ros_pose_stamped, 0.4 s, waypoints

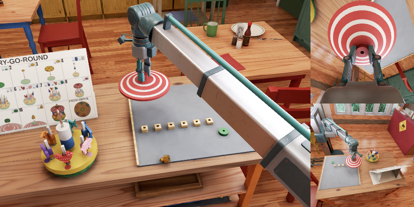R 422 -780 1093, 0 -1 -100, -65 -76 1, 30. Base. Camera 526 73 1649, -13 -77 -63, -98 18 -1
pose: {position: {x: 0.4223, y: -0.7798, z: 1.0930}, orientation: {x: 0.938, y: -0.347, z: -0.001, w: 0.003}}
gripper: {position: 0.0305}
base: {forward: 0.0000, left: 0.0000, turn_left: 0.000}

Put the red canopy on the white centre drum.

pose: {position: {x: 0.5706, y: -0.7064, z: 1.1392}, orientation: {x: 0.934, y: -0.358, z: 0.002, w: 0.002}}
gripper: {position: 0.0209}
base: {forward: -0.0002, left: 0.0000, turn_left: 0.000}
